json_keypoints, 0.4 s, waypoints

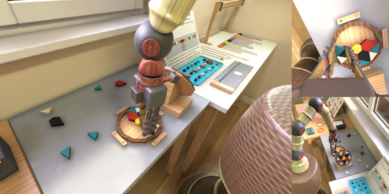R 289 385 817, 1 1 -100, 99 13 1, 28. Camera 7 527 1202, 69 -33 -64, -39 -92 5
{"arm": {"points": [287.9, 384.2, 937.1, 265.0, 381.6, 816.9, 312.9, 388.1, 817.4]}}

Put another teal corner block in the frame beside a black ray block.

{"arm": {"points": [284.0, 384.4, 937.3, 261.1, 382.0, 817.3, 307.1, 388.3, 817.4]}}
